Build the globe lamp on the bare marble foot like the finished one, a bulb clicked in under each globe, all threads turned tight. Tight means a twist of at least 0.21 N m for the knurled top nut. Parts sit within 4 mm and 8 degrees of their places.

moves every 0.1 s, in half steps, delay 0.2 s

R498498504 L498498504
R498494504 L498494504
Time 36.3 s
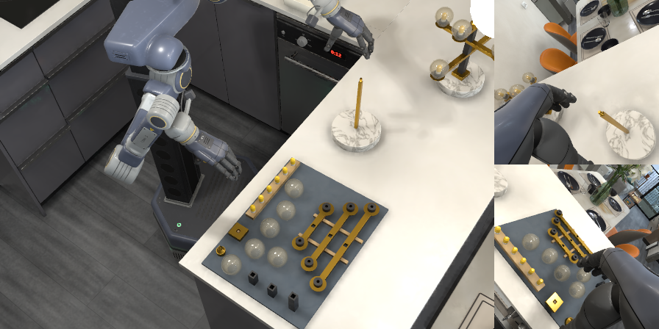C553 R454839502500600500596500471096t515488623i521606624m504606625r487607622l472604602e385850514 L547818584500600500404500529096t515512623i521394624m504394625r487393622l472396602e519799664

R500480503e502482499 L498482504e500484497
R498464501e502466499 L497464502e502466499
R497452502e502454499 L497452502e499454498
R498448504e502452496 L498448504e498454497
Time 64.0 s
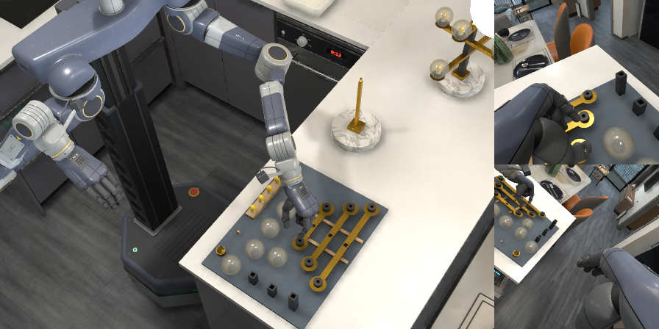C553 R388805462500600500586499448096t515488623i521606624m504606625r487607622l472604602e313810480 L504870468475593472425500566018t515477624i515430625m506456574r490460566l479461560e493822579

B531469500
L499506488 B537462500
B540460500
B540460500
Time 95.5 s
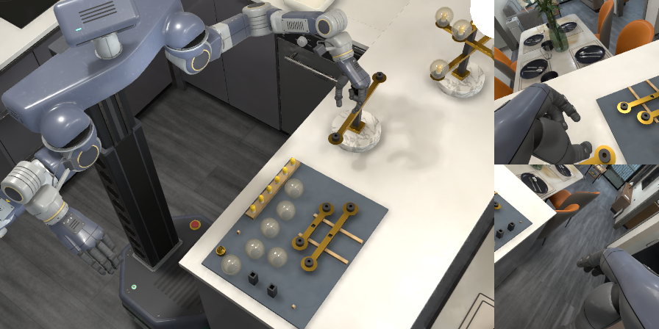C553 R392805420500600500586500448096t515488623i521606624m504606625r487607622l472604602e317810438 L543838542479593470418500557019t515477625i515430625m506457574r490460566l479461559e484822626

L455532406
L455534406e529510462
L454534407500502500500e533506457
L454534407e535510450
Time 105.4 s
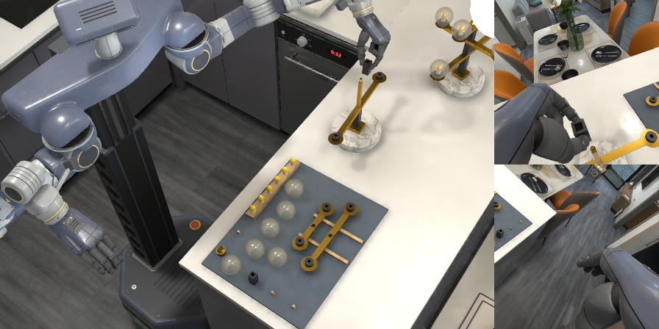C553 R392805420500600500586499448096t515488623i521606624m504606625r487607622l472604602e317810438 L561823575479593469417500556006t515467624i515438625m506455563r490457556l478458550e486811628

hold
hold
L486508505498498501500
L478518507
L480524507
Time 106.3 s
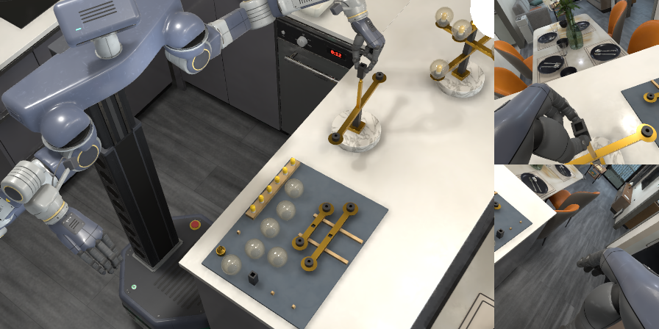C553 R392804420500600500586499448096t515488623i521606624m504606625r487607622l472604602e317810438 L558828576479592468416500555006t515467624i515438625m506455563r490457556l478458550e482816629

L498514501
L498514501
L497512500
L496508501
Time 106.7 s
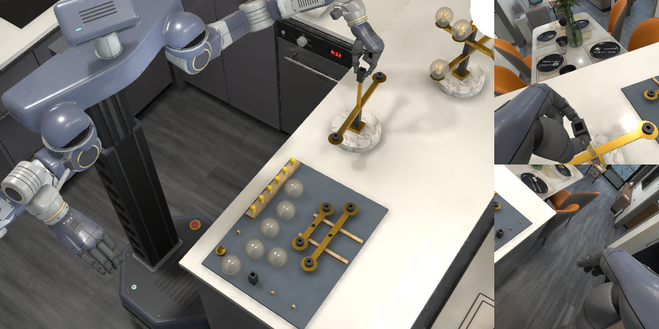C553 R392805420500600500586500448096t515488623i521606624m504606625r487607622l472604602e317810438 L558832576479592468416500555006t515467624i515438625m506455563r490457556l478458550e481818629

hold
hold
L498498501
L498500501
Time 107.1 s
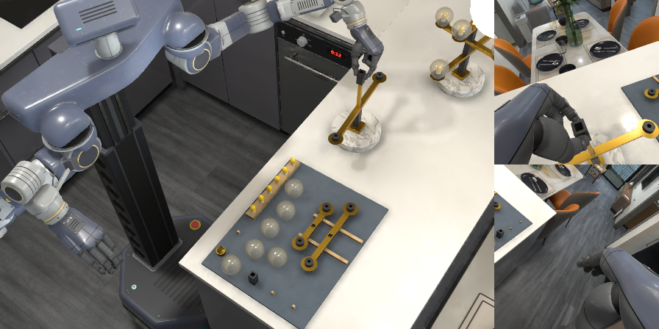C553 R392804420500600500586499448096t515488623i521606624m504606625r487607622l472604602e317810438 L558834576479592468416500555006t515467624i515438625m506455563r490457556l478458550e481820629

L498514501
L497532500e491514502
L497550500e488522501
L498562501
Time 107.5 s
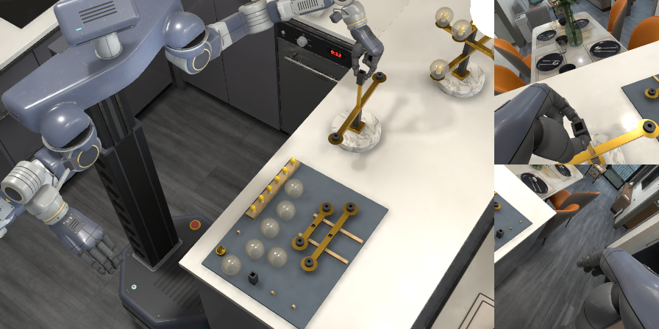C553 R392804420500600500586499448096t515488623i521606624m504606625r487607622l472604602e317810438 L558835576479592468416500555006t515467624i515438625m506455563r490457556l478458550e481821629

L498568501
L497566502t503482494
L497558502
L498550501
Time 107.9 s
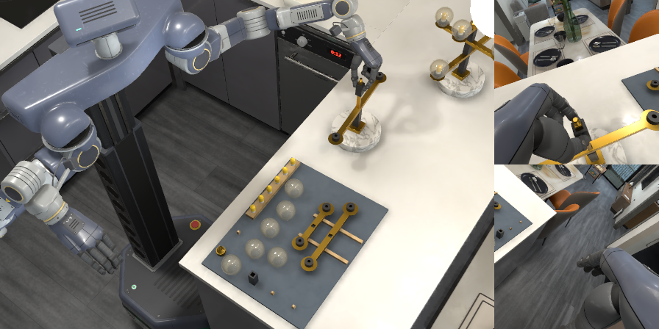C553 R392804420500600500586499448096t515488623i521606624m504606625r487607622l472604602e317810438 L558848576479592468417500555006t515467624i515438625m506455563r490457556l478458550e478827629

L498538501e493512498
L497526500
hold
L498502501
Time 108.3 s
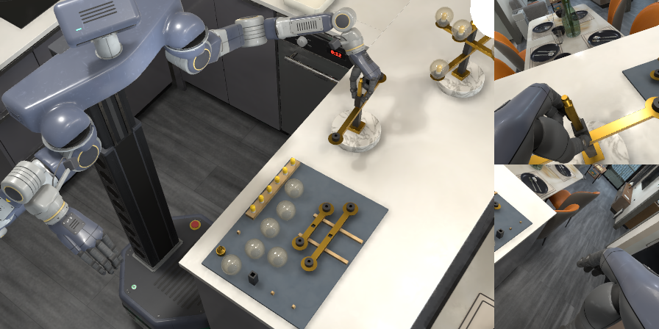C553 R392804420500600500586500448096t515488623i521606624m504606625r487607622l472604602e317810438 L558860576479592468417500555006t516467624i515438625m506455563r490457556l478458550e476833627

hold
hold
Lt501487496i502513496
Lt501495499i501504499
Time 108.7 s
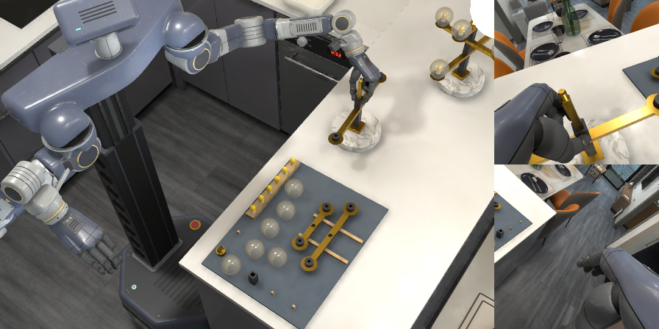C553 R392805420500600500586499448096t515488623i521606624m504606625r487607622l472604602e317810438 L558861576479592468416500555006t516467624i515438625m506455563r490457556l478458550e476833627

Lt500501500i500499500
Lt500502500i500498500
Lt500503500i500497500
Lt500504500i500496500
Lt500507500i500494500m500501505r500502504l500502504
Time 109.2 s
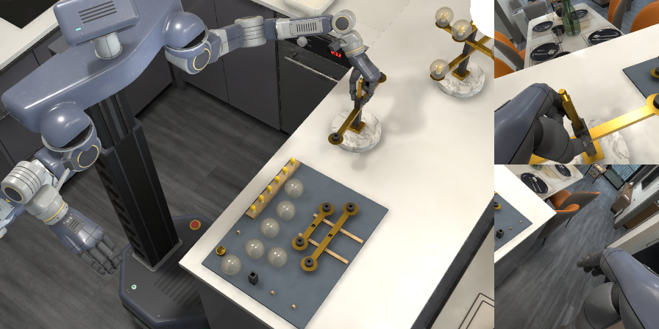C553 R392805420500600500586499448096t515488623i521606624m504606625r487607622l472604602e317810438 L558861576479592468416500555009t516469625i515436625m506455563r490457556l478458550e476833627

Lt499506500i499496500m500501506l500501503
Lm500500506r500502507l501502505
Lm500500506r500500504l501501503
L497492502m500500502r500500504
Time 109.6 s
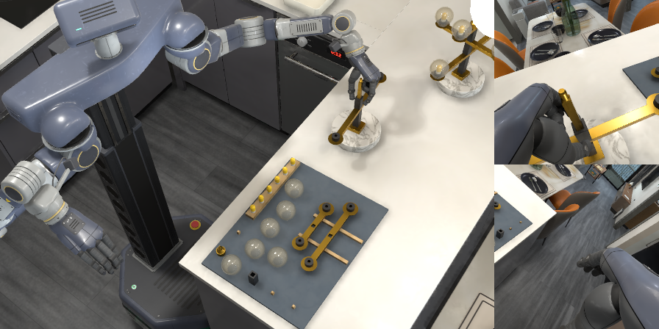C553 R392805420500600500586499448096t515488623i521606624m504606625r487607622l472604602e317810438 L558861576479592468416500555017t516476625i515430625m506456567r490459559l478460553e476833627

L497468502m500500502l500500502
L497438500m500500502r500500502
L497412500r500500502l500500502
L497396500m500500502e523444510
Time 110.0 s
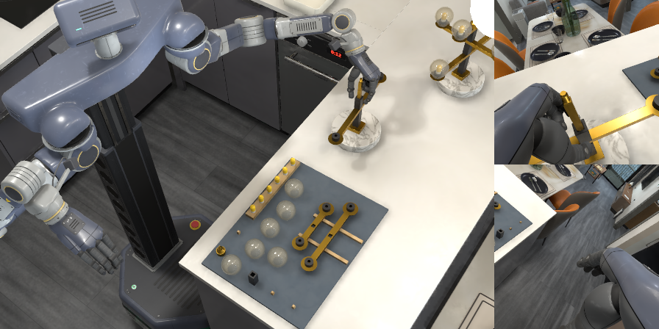C553 R392805420500600500586500448096t515488623i521606624m504606625r487607622l472604602e317810438 L558858576479592468416500555019t515477625i515429625m507456571r490459564l478461557e476832628

L497392500r500501501l501500502e523436510
L496400495t500498500i501501500e524438505
L490436467t500499500
L484478437502500499500i500501500
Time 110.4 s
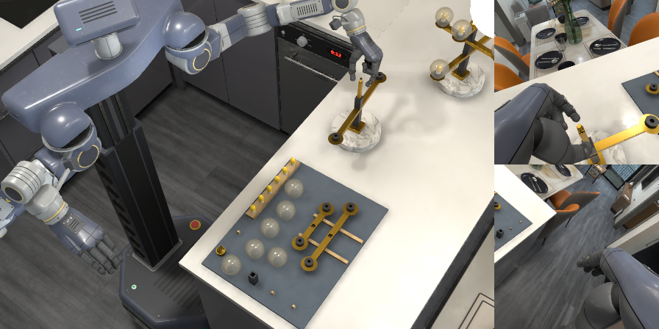C553 R392805420500600500586499448096t515488623i521606624m504606625r487607622l472604602e317810438 L558838576479592468416500555019t515477625i515429625m507457574r490459566l478461559e480821630

L481516416504502499500
L479540410503502498500
L476550407503502498500e511526481
L476550407503500498500e514520479
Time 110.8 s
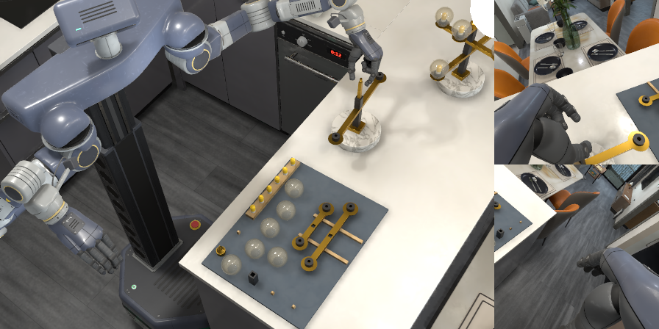C553 R392804420500600500586499448096t515488623i521606624m504606625r487607622l472604602e317810438 L555831564479593470417499555018t515476625i515430625m507457574r490460566l479461560e484818628

L478548409505500496500e518520474
L478548409505502496500e521520469
L478548409e524516466
L478548409502502496500
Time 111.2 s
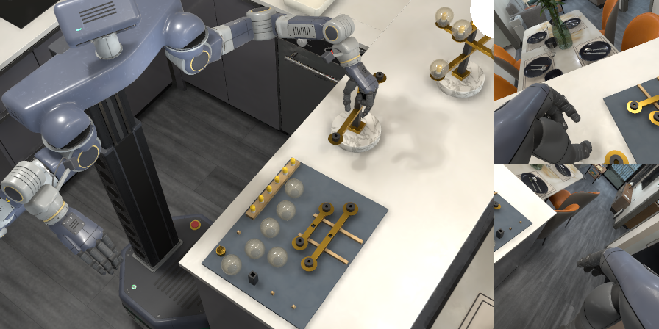C553 R392804420500600500586499448096t515488623i521606624m504606625r487607622l472604602e317810438 L551842544481594473417499556018t515476625i515430625m507457574r490460566l479461560e486823623

L478548409504502495500
L478548409
L478548409503500498500e530510447
L479548410505502496500e530506441
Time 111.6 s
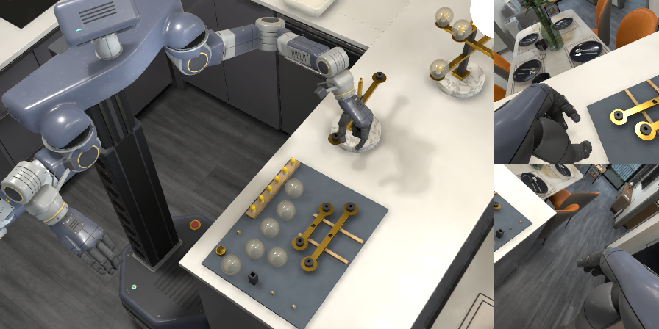C553 R392805420500600500586499448096t515488623i521606624m504606625r487607622l472604602e317810438 L546853524483596476418500557018t515476625i515430625m507457574r490460566l479461560e492827614

L479548410e528510435
L478548409503500498500e526512429
L478548409505500496500e524510426
L479548410504502495500e519510423
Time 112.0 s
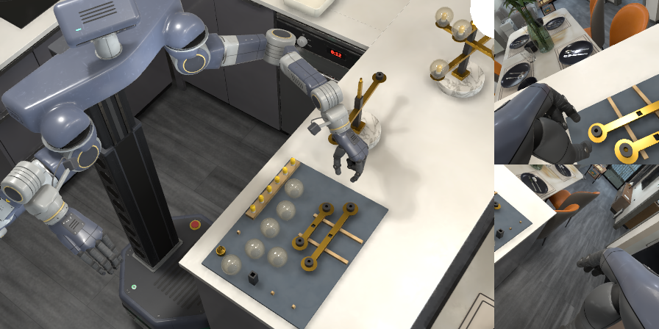C553 R392805420500600500586499448096t515488623i521606624m504606625r487607622l472604602e317810438 L541864504484596479419499558018t515476625i515430625m507457574r490460566l479461560e498829602

L480546412502502496500e513512422
L481544416e510510421
L483536432503500498500
L488526451
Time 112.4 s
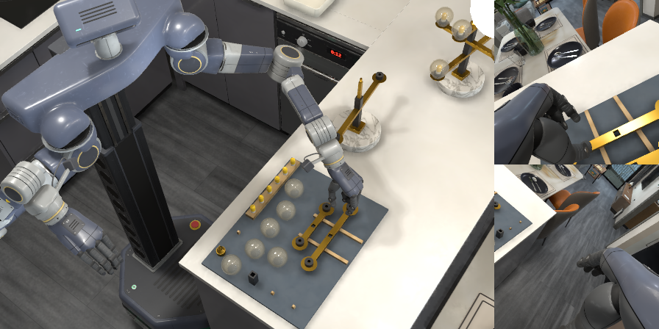C553 R392805420500600500586499448096t515488623i521606624m504606625r487607622l472604602e317810438 L537875483486597482419499559018t515476625i515430625m507457574r490460566l479461560e502832585

L492512476
L496502495
hold
hold
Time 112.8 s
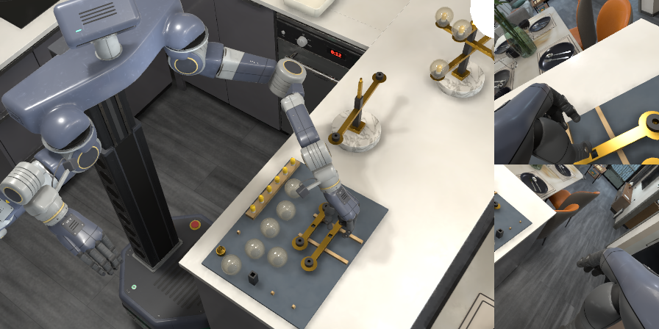C553 R392805420500600500586500448096t515488623i521606624m504606625r487607622l472604602e317810438 L534881472487598484420499559018t515476625i515430625m507457574r490460566l479461560e503833574

hold
hold
L500500503
L501500504
hold
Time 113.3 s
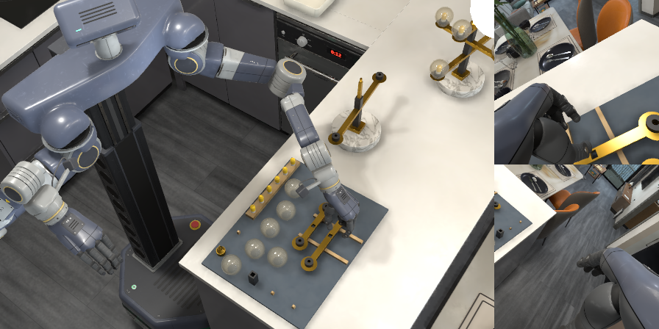C553 R392805420500600500586499448096t515488623i521606624m504606625r487607622l472604602e317810438 L534881472487598483419499559018t515476625i515430625m507457574r490460566l479461560e503833574

hold
hold
L490518510499502498500
L482540519
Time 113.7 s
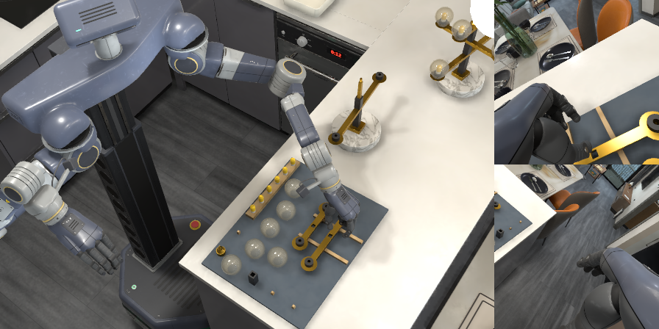C553 R392805420500600500586499448096t515488623i521606624m504606625r487607622l472604602e317810438 L534881472487598483419499559018t515476625i515430625m507457574r490460566l479461560e503833574

L480550523
L481548522e485522517
L487540513
L495530506
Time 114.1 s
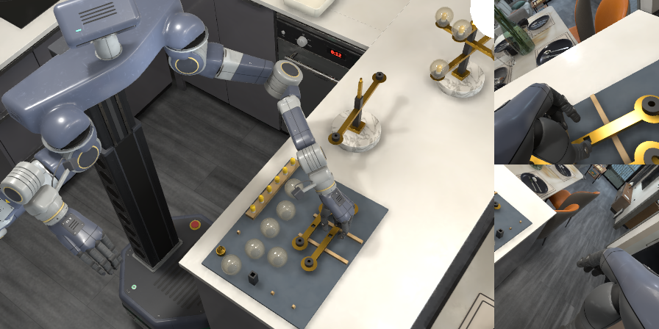C553 R392805420500600500586499448096t515488623i521606624m504606625r487607622l472604602e317810438 L531890476487598483420500560018t515476625i515430625m507457574r490460566l479461560e500838577

L497516502
hold
L500498503
Lt500495500i500504500
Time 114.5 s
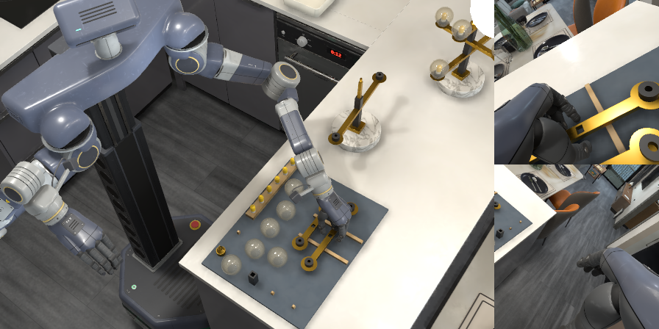C553 R392805420500600500586500448096t515488623i521606624m504606625r487607622l472604602e317810438 L530895476487598483420500560018t515476625i515430625m507457574r490460566l479461560e498840579

Lt500494500i500505500
Lt500494500i500505500
Lt499495500i500505500
Lt499495500i500505500
Lt500495500i501506500
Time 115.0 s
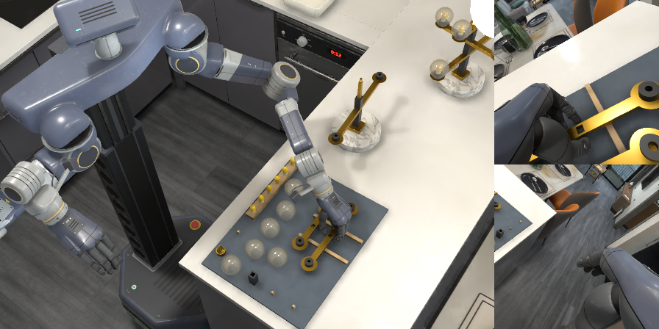C553 R392805420500600500586499448096t515488623i521606624m504606625r487607622l472604602e317810438 L530895477487598483420500560010t515471625i515435626m507457574r490460566l479461560e498840579

Lt501494498i501506498
Lt502481493i503518493m500500498r500499498l500500498
Lt503469486i505529486m500500497r500500497
Lt504466484i506532484m500500497r500500497l501500497
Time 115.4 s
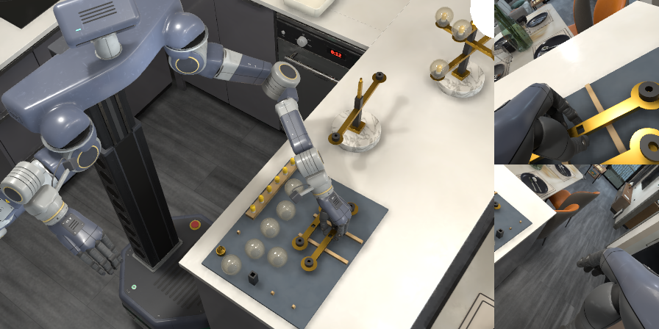C553 R392805420500600500586499448096t515488623i521606624m504606625r487607622l472604602e317810438 L530895477487598483420500560005t515467625i516438626m507456574r490460566l479461560e498840579

Li506533483m500500497r500500497
Lm500500497r500500497l501500497
Lm500500497r500500497
Lt505467484m500500497r500500497l500500498
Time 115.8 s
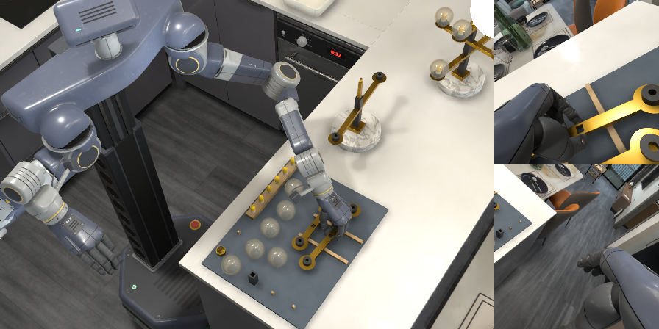C553 R392805420500600500586499448096t515488623i521606624m504606625r487607622l472604602e317810438 L530895477487598483420500560003t514465624i516439625m507456570r490460562l479461556e498840579

Lm500500497r500500497l500500498
hold
Lm500500497r500499498l500499498
L500494503
L500468503
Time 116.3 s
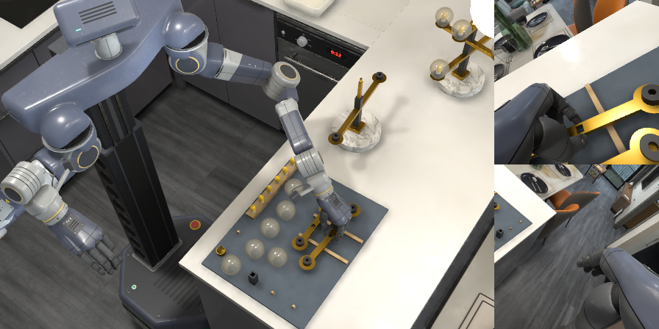C553 R392805420500600500586499448096t515488623i521606624m504606625r487607622l472604602e317810438 L530895477487598483420500560002t514465624i516439625m507456566r491460558l479461553e498840579

L500440507502498499500t506467484m500499499r499499499l500499499
L505422529502488499500e514472522
L511420554500478500500e509474538
L516420571498470501500r500498499e504478545
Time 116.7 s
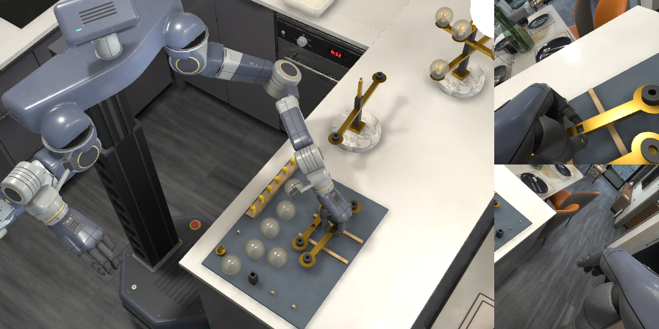C553 R392805420500600500586500448096t515488623i521606624m504606625r487607622l472604602e317810438 L530889477488598484420500560003t515465624i516439625m507456563r490459557l479459552e499838579

L519424577500466500500e501480544
L518428579500466500500e500478543
L518428579500464500500e500476540
L518430579501464502500e500476536
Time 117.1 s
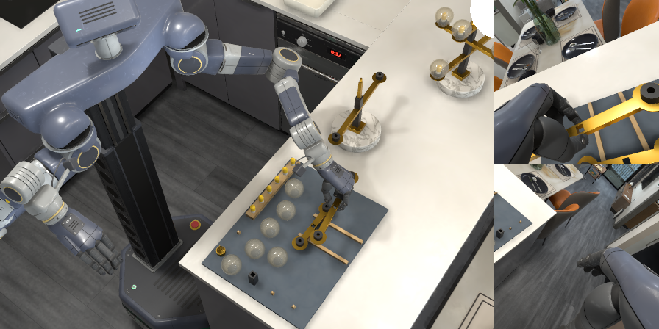C553 R392805420500600500586499448096t515488623i521606624m504606625r487607622l472604602e317810438 L534872490492598481409500542003t515465624i516439625m507455563r490457556l478459551e500833589

L519434581501464502500e500474533
L519442581500464500500e497476532
L519450581500464500500e496480531
L521454583500464500500e493484530
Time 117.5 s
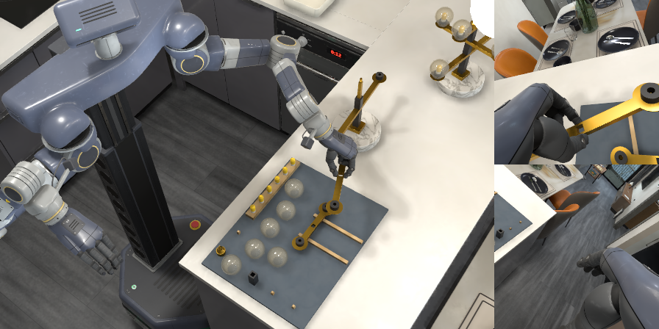C553 R392805420500600500586500448096t515488623i521606624m504606625r487607622l472604602e317810438 L538857507497598480401500516003t515465624i516439625m507455563r490457556l478459551e500828597

L519460581501464502500e494484528
L519462581500464500500e492484526
L519462581500464500500e492484526
L519460581502464499500e494478525
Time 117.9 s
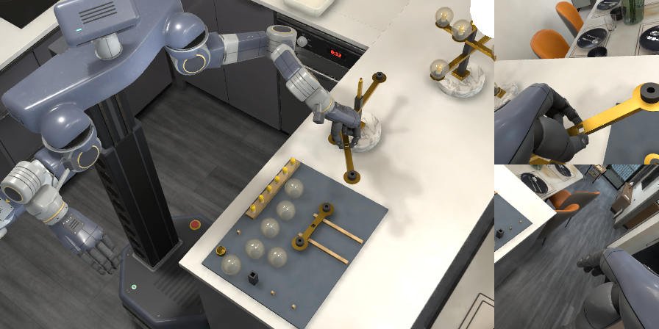C553 R392804420500600500586499448096t515488623i521606624m504606625r487607622l472604602e317810438 L543848524502598479401500489003t515465624i516439625m507455563r490457556l478459551e499825605

L518462579503464500500e496476521
L518462579500464500500e495478519
L518462582500462500500e495480519
L518462582500464500500e494460525
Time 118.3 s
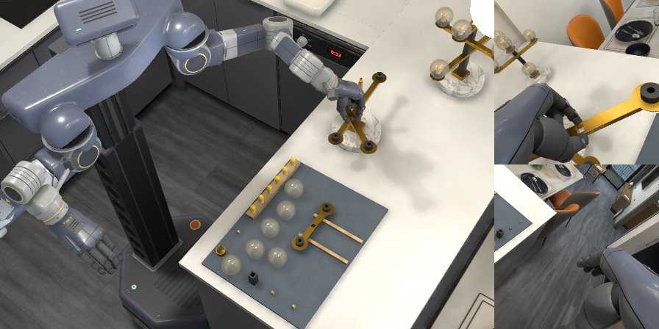C553 R392804420500600500586499448096t515488623i521606624m504606625r487607622l472604602e317810438 L548840542508598481407500463003t515465624i516439625m507455563r490457556l478459551e497821610

L518462579500464500500e490436536
L518460579500464500500e485416539
L518462579501464502500e482408536
L517468578503464500500e479420529
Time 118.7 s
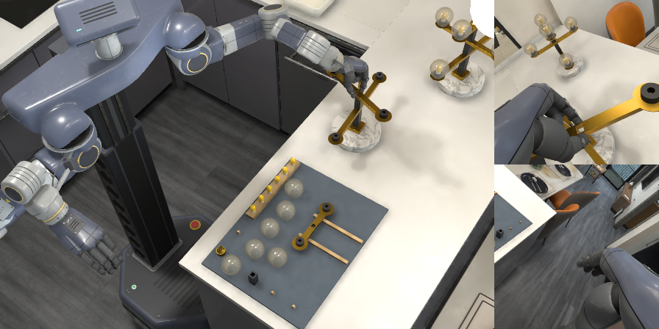C553 R392804420500600500586500448096t515488623i521606624m504606625r487607622l472604602e317810438 L553832559513598483421500439003t515465624i516439625m507455563r490457556l478459551e495812617

L516478571502468499500e479434521
L511502547500478500500e487472513
L504522525500488500500e493500508
L499520508
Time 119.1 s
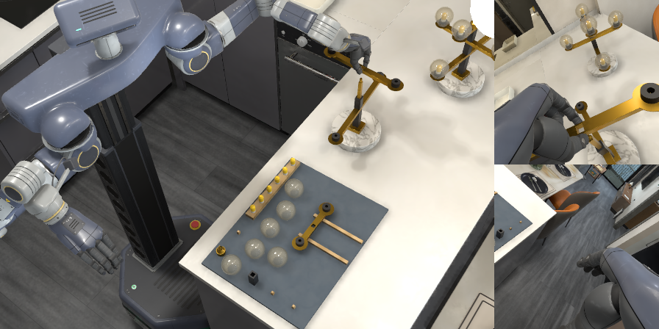C553 R392804420500600500586499448096t515488623i521606624m504606625r487607622l472604602e317810438 L558825576516598488440500420003t515465624i516439625m507455563r490457556l478459551e490795623

hold
L497498500
hold
hold
